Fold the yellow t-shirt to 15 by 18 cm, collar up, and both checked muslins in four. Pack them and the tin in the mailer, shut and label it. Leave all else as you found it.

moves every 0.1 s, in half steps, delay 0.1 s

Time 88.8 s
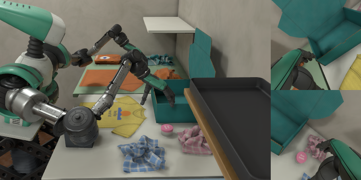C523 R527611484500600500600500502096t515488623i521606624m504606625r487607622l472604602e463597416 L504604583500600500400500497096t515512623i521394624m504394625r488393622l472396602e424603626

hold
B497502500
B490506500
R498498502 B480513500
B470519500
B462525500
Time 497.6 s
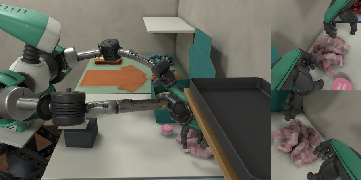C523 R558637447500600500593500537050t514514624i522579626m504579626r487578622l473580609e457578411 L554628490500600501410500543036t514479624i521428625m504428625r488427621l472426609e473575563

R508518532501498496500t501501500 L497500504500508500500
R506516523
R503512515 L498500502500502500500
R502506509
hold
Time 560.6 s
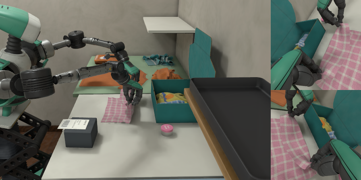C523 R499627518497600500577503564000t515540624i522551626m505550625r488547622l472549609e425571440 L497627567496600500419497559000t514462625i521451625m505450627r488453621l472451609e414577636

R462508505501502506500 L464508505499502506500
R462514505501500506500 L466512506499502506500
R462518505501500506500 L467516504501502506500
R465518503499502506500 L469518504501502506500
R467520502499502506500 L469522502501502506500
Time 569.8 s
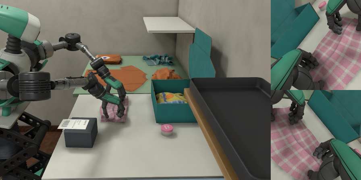C523 R476647524502600501592498539040t515519625i521574626m504574625r488575622l472577610e424573437 L476647566502600500408502538040t514481624i521426625m504426625r488426621l472423610e406583645

Ri500494500m500495500r500495500 Li500505500m500505500r500505500l500504500
Rt500505500i500494500m500495500r500495500l500496500 Lt501495500i500505500m500505500r500505500l500505500
Rt500505500i500494500m500495500r500495500l500496500 Li500505500m500505500r500505500
Rt500505500i500494500m500495500r500495500l500496500 Lt500495500i500505500m500505500r500505500l500505500
Rt500505500i500494500m500495500r500495500l500494500 Lt500495500i500505500m500505500r500505500l500506500
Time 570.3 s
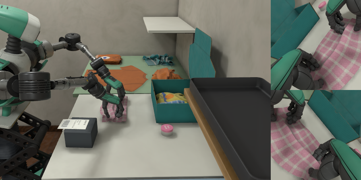C523 R476647524502600501592498539026t515525625i521566626m504567625r488568622l472572610e424573437 L476647566502600500408502538030t515477624i521432625m504433625r488433621l472429610e406583645

Rt500505500i500494500m500495500r500495500l500494500 Lt500495500i500505500m500505500r500505500l500506500
Rt500505500i500494500m500495500r500495500l501494500 Lt501495500i500505500m500505500r500505500l501506500
Rt500506500i500494500m500495500r500495500l501493500 Lt501494500i500505500m500505500r500505500l501506500
Rt500506500i500493500m500495500r500495500l500494500 Lt501494500i500506500m500505500r500505500l500506500
Rt500506500i500493500m500494500r500495500l500494499 Lt500494500i500506500m500505500r500505500l500506500
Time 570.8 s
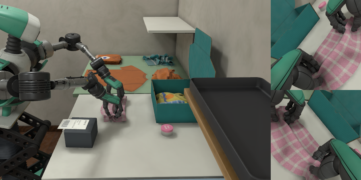C523 R476646524502600501592498539012t515532625i521558626m504560626r488560622l472564610e424573437 L476646566502600500408502538017t514472625i521439626m504440625r488440622l472438610e406583645

Rt500507500i500492499m500494500r500494500l500494499 Lt500494500i500506500m500505500r500505500l500506500
Rt500508499i500492497m500494499r500494500l500494500 Lt500494500i500507500m500506500r500505500l500506500
Rt500509499i500493498m500494499r500494500 Lt500494500i500507499m500506500r500505500l500506499
Rt500505498i499497499m500494499r500494500l500495500 Lt500493499i500507498m500506499r500505500l500505499
Rt500510497i499496499m500497499l500495500 Lt500491499i500506498m500506499r500505500
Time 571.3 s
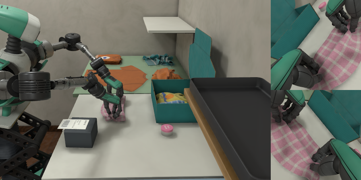C523 R476646524502600501592498539000t515537626i522552626m504552626r488551622l472553609e424573437 L477646566502600499408502538003t515466625i521447626m504448626r488448622l472448610e406583645

Rt502526490i498487495m500493496 Lt501484495i499509497m500505497
Rt505540481i498481491m501490494 Lt503470487i498517493m501509495
Rt506545476i497477489m501488493 Lt506457477i496524488m502513492
Li498524488
hold
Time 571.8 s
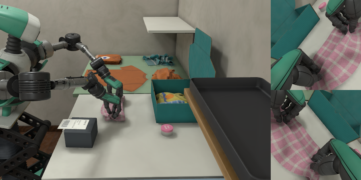C523 R476646524502600501592498539000t515538626i521551626m505551626r488547622l472549609e424573437 L477646565502600499408502538000t513463625i519449626m503449626r488453622l472451609e406583645

Lm504512494
Li497525487m504512494
Lt505459477
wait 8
R500500498 L500504502
R502496498 L502500502
R504492499 L504494503
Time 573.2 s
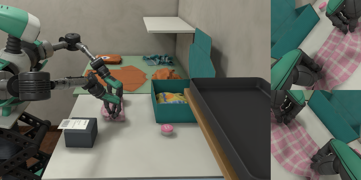C523 R476646524502600501592498539000t514539625i521551626m505551625r488547622l472548609e424573437 L477646566502600499408502538000t516462625i522448626m502452626r488454622l472451609e406583645

R506486501 L506488503
R506484501 L508484502m503511494
R508486500 L510484502
R510488500 L512486502
R512490500 L514488501
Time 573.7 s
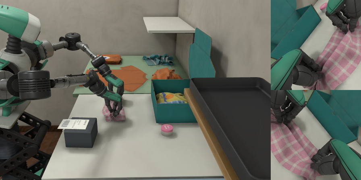C523 R478643524502600501592498539000t514539625i521551626m505551626r488547622l472548609e424571437 L478644566502600499408502538000t516461625i522448626m503453625r488454622l472451609e406582645

R514490501 L514490501
R514492501 L516492501
R514494501 L514494501
R512496500 L514496501
R510498500 L510498500
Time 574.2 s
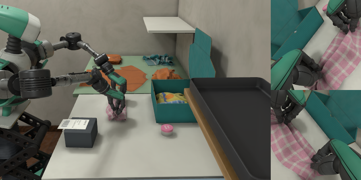C523 R481641524502600500592498539000t514540625i521551626m505551626r488547622l472548609e424571439 L482641566502600500408502538000t516461625i522448626m504452626r488454622l472451609e408581643

R506498499 L508498502
hold
hold
L500500500
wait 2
R500504500 L498504500
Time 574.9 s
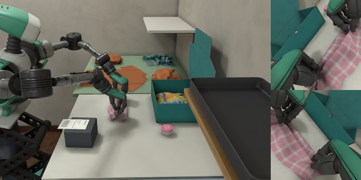C523 R483641524502600501592498539000t514540625i521551626m505551626r488547622l472548609e425571439 L484641566502600499408502538000t516461625i522448626m504452626r488454622l472451609e409582643

R498508500 L498508500
R498512498e500498500 L496512501
R496514497 L496512501e500498500
R496516499 L496514501
R496516499 L496512501
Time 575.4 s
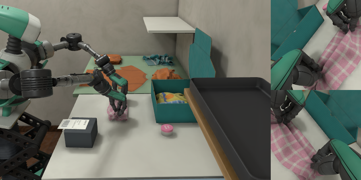C523 R483643524502600501592498539000t514540625i521551626m505551626r488547622l472548609e425571439 L483643566501600499408502538000t516461625i522448626m504452626r488454622l472451609e409582643

R496516497 L496514501
R496512497 L498512502
R498510498 L498510502
R498508498 L498508502
hold
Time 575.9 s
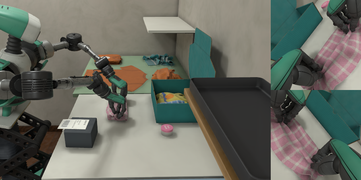C523 R482646524502600501592498539000t514540625i521551626m505551626r488547622l472548609e425573439 L483646566502600499408502538000t516461625i522448626m504452626r488454622l472451609e408583643

L500506502
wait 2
Rt505537481i498481491m500491495r499503500l500503500 Lt503465482i497522490m501508495r500497500l499497501
Rt503514493i499498498m499505499r499511501l498513502 Lt501486493i499504497m500493499r499489501l498488502
Rt501487499i500520501m499522501r499525501l499525501 Lt499512499i499483500m500481500r499473501l498476501
R500506498t501476500i500525500m500525501r499527500l500526500 Lt499524500i499478500m499476501r499472500l501475500
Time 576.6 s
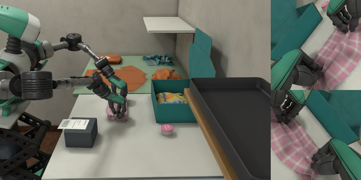C523 R482646524502600501592498539000t514541624i521553626m504555625r487553622l471556611e425573439 L482646566502600499408502538000t516460624i522446626m504449625r487447622l471444610e408583643

Rt501471500i500525498m500521500r501520499 Lt499529501i499478499m500479500r501480499
Rt500475500i500520498m501513499l502508499 Lt499517501i499478498m500483500r501491499l501490499
Rt500482499i500508499l501504499 Lt499508500i499485497m500488499l501495499
Rt500488499i500500501m500501500 Li500493499m500494500
Rt500493499i500496501m500498500r500501500 Lt500503500i501503501m500499500
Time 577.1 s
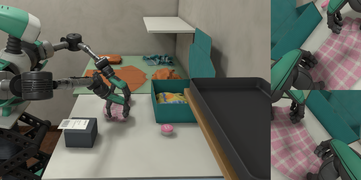C523 R482647524502600500592498539055t515511624i521582625m504580625r488577622l472579610e425573439 L483647566502600499408502538050t515484624i520417624m504420625r487422622l472421609e408583643

Rt500510500m500499500r500499500l500499500 Li501506502m500503500
Rt501527498i500491499m500496499 Lt500494500i500503501m500501500r500501500l500502500
Rt502541492i500485497m500493498 Lt501487499i500504500m500501500
Rt503537489i500484496m500491498r500498500l500498500 Lt501480497i500506500m500503500r500502500
Rt501519494i500489498m500491499r500494500l500494500 Lt501485497r500502500l500502500
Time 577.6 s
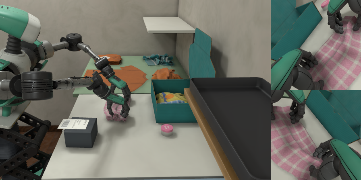C523 R482647524501600500592498539018t517538620i521568624m504574624r488576622l472578609e425573439 L482647566501600500408501538041t515478624i521422625m504421625r487423622l472422609e408583643

Rt499500502i500497500m500494500r500491500l500491500 Lt500493499m500504500r500504500l500504500
Rt498490506i500501502m500497501r500492500l500492500 Lt500501501i500503500m500503500r500505500l500505500
Rt498489505r500493500l500493500 Lt499504502i500501500r500505500l500505500
R500500500t499491504m500499501r500495500l500495500 Lm500502500r500504500
Rt500494503i500501501r500496500 Lr500503500l500503500
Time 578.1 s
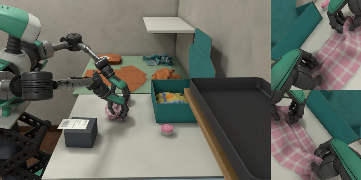C523 R482647524502600501592498539011t516539621i521564624m504567624r488566622l472568610e425573439 L482647566502600499408502538028t515469623i521427625m504426625r488429622l472427609e408583643

Rt500495502i500502501 Lt500502500
Rr500498500l501498500 Lm500501500
Rt500496501r500498500 Lr500501500
Rm500499501 Lt500502501
Rt500496501
hold
Rl500499500
Ll500501500
hold
R498498500 L500496500
R498492500 L500490500
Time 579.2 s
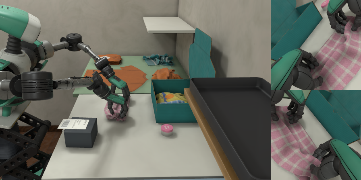C523 R482647524502600501592498539017t515534623i521566625m504565625r488561622l473563609e425573439 L482647566502600500408502538030t515472624i521427625m504427625r488432622l472430609e408583643

R500480500 L500478500
R500466500t500494501i500501500m500502500r500507500l500507500 L500466500t500509500i500498500m500497500r500492500l500492500
R500454500t500489501i500507500m500508500r500512500l500512500 L498456500t500511500i500496500m500495500r500490500l500490500
R498446500t500485500i500511500m500512500r500512500l500514500e489474494 L498448500
R500444500t500489500r500511500l500511500e492474498 L500444500
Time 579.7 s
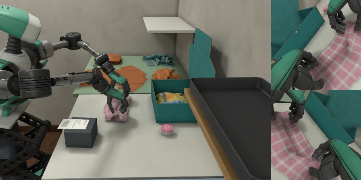C523 R482641524502600501592498539025t515527624i521568625m504568625r488567622l473569610e424571438 L482640566502600499408502538039t515479624i521425625m504425625r488426622l472424609e408581643

R500448500e488476498 L500446500
R500462500 L500460500
hold
R500496500
R500500500 L500500500
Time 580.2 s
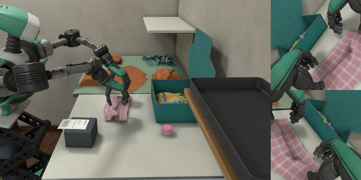C523 R482630524502600501592498539046t515516624i521577625m504577625r488578622l473580610e422566438 L482629566502600499408502538046t515483624i521423625m504422625r488422622l472420609e407577643

hold
R496498501500496500500t500505500i500495500m500495500r500495500l500497500 L502498500500504500500t500495500i500505500m500504500r500505500l500505500
R491498502500490500500 L508500500500510500500
R487500506500482498500t500502500i500499500m500499500l500496500 L515500497500518500500t500496500m500504500
R482502509500474498500t500509499i500497500m500498500 L520502494500526500500t500493499i500503500m500501500
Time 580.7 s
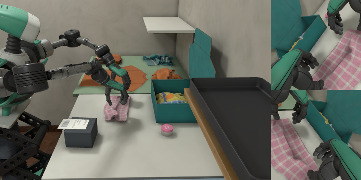C523 R481630524502600501590498543038t515520624i521573625m504573625r488574622l473577610e422566437 L484629566502600499410502543038t515479624i521427625m504426625r488426622l472425609e407577643

R480502510498470500500t500501500i500499500l500500499 L522502492500532500500t500499500i500501500m500501500
R477504512498468500500t500505499i500497499m500497499l500499500 L522502490500532500500t500495499i500503500m500501500
R479504512500468500500t500497500i500501500m500499500 L521502488500532500500t500503500i500499500
R481504513500468500500i500501500l500499500 L517504487500532500500e517506485
R485504515500468498500e502502500 L515504487500534500500e520506481
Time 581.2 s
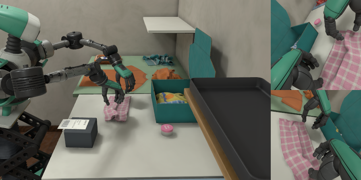C523 R476630527503600500575498566033t515524624i521572625m504572625r488573622l473575610e421568435 L489630564501600499425501566033t515476624i521429625m504427625r488427622l472425609e411580640

R486506518498468498500 L513506486500534500500
R488502518498468500500 L511504484500532500500
R488506520500468500500 L505508483500532500500
R492506523500470500500 L504506480500532500500
R493508525498470498500 L503508476500532500500
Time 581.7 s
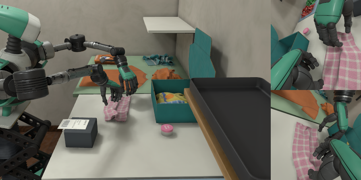C523 R473632531504600500555498583036t515522624i521572625m504572625r488573622l473575609e422570435 L492632560500600499445501584036t515479624i521428625m504428625r488427622l472425609e416583635

R492508529498470498500 L504510470500532500500
R492510533500470498500 L502510468500532500500
R494512533500470498500e519512526 L502510466500532500500
R494516533498468498500 L502514468500534498500e524510462
R494516529498468498500 L502518470500534498500
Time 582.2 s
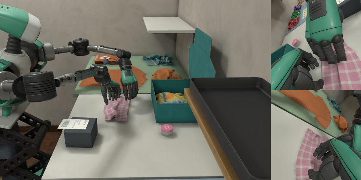C523 R471635540506600500528498596036t515522624i521572625m504572625r488573622l473575609e427574441 L493635552500600500475500597036t515479624i521428625m504428625r488427622l472425609e422587627

R495518526498470498500 L501518474500532500500
R498526520500476498500 L500524480500526500500
R499532514500486500500 L499530485500516500500
R500532510500494500500 L498532491
R501526506 L497528495
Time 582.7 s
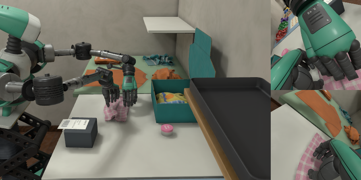C523 R471642545507600500508499600036t515522624i521572625m504572625r488573622l473575609e431580447 L493641546500600500497500600036t515479624i521428625m504428625r488427622l472425609e427591618

R502518502 L498518498
hold
L500500500
hold
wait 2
R498504500 L500504500
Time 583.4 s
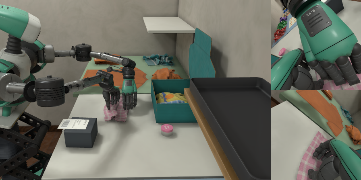C523 R471645546507600500508499600036t515522624i521572625m504572625r488573622l473575609e432582448 L492645546500600500497500600036t515479624i521428625m504428625r488427622l472425609e427593617

R500510500 L500510500
R500514500 L500514500
R500512500 L500512500
hold
Lt500500501
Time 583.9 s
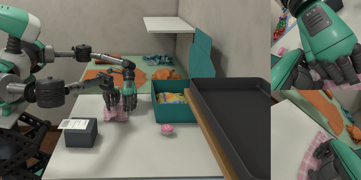C523 R471647546507600501508499600036t515521624i521572625m504572625r488573622l473575609e432583448 L493647546500600500497500600036t515478624i521428625m504428625r488427622l472425609e427594617

Rt500500501
Ri500500501
Rt500502501i500499501m500497500r500496500l500497500 Lt500498500i500502500m500502500r500503500l500503500
Rt500505500i500496500m500495500r500494500l500495500 Lt500495500i500504500m500504500r500505500l500505500
Rt500506500i500494500m500495500l500495500 L500504500i500504500m500504500r500505500l500505500
Rt500507500i500493500m500495500r500494500l500495500 Lt500495500i500504500m500504500r500505500l500505500
Rm500495500r500494500l500495500 Lt500495500i500505500m500504500r500505500l500505500
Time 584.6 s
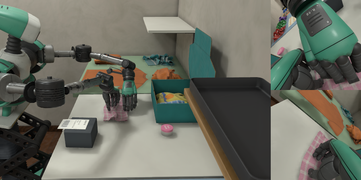C523 R471647546507600500508499600029t515524625i521569626m504568625r488568622l472570609e432583448 L492647546500600500497500600030t515476625i521431625m504431625r488431622l472430609e427594617

Rt501506500i500494500m500495500r500494500l500495500 Lt500495500m500504500r500505500l500505500
Rt501506500i500493500m500495500r500494500l500495500 Lt500495500i500505500m500504500r500505500l500505500
Rt501507500i500493500m500495500r500494500l500495500 Lt500494500i500505500m500504500r500505500l500505500
Rt500507499i500493499m500495499r500494499l500495500 Lt500494499i500505500m500504500r500505500l500505500
Rt500507499i500493499m500494499r500494499l500495500 Lt500494499i500505500m500504500r500506500l501505500
